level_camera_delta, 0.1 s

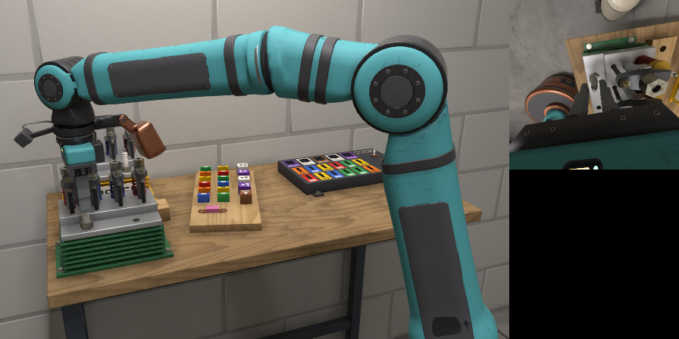R -320 392 874, 0 100 0, -44 0 90, 20. Base. Camera 531, 0 35 94, 100 0 0

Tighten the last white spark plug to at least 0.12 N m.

R500501501500500500506 B500500500
